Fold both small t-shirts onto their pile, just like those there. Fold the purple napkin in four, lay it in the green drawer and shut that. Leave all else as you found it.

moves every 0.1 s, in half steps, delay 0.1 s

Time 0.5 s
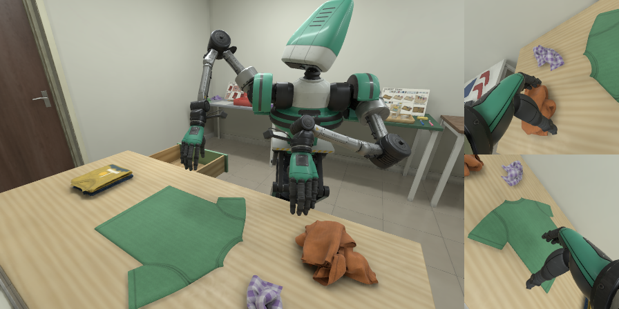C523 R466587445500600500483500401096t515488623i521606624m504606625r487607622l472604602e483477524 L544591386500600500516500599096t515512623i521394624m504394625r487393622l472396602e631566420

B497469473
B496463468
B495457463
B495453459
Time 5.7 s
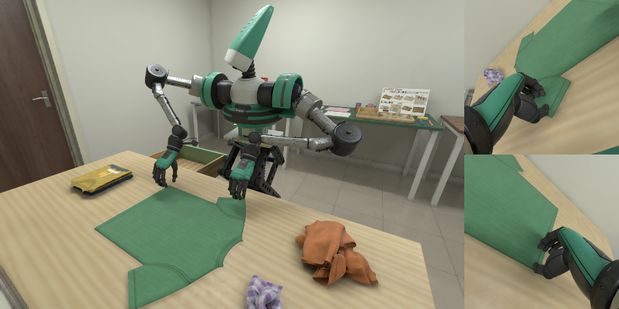C523 R431615453500600500447500415035t515522624i521572625m504572625r488573622l472575609e406511527 L505614431500600500553500585027t516471623i521432625m504428625r488427622l472425609e603563438

Li500497500
hold
R500502500 L500502500
R497508502 L500508500
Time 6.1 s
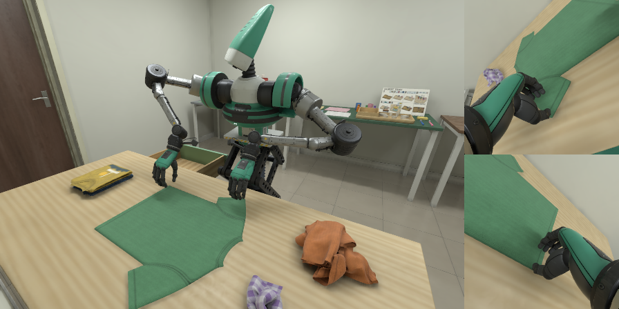C523 R431615453500600500447500415036t515522624i521572625m504572625r488573622l472575609e406511527 L505615431500600500553500585036t515478625i521428625m504428626r488427622l472425609e603563438

R495514503 L500516500
R495516503 L500518500
R495518503 L500520500
R493520504 L500522500
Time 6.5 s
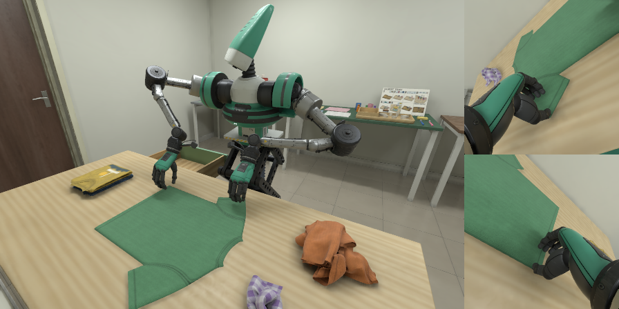C523 R430618454500600500447500415036t515522624i521573625m504572625r488573622l472575609e406513527 L505618431500600500553500585036t515478625i521428625m504428626r488427622l472425609e603563439

R492518502 L498520501
R494516501 L498516501
R497512502 L500510500
Lm500499500
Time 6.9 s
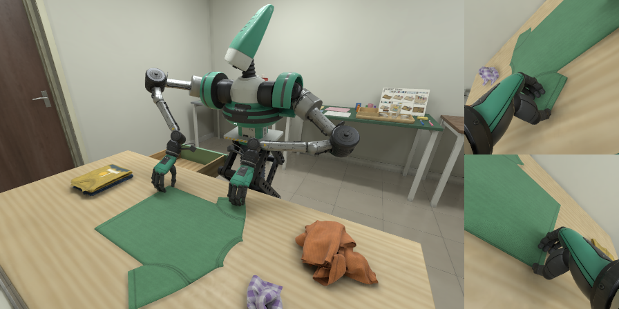C523 R428622454500600500447500415036t515522624i521573625m504572625r488573622l472575609e405516527 L505622431500600500553500585036t514479625i521428625m504429625r488427622l472425609e603565440

Lt501500500
hold
Li500500501
Ri500499500 Lm499499500
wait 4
Rm499501501
Lt501500499
Lm501499500
Li501499500
Lt501500500i501499499
Rm500499500r500496500l500496500 L500506500t500497501i500502500m500503501r500503500l500504500
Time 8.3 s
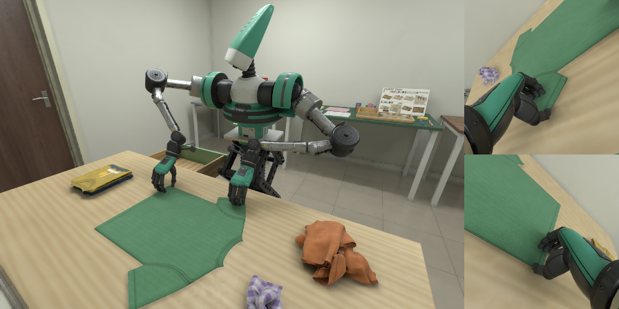C523 R428622454500600500447500415036t515522624i521572625m504572625r488573622l472575609e405516527 L505622431500600499553501585036t515479624i521428626m504427625r488427622l472425609e603565440

R498502497t501511498i500494499m500496499r500493500l500494500 L498504497t500491499i499507499m500502500r500506500l500507500
R497502495t502525493i500487497m501493498 L497504495t502477494i499514497m500505498
R496502493t504536486i499481494m501490496l500497500 L497504495t504465487i499521494m500510497r500506500l500505500
R496500493i499484495m500491497r500497500l500496500 L497502495t503472488i500517495m500510498l500504500
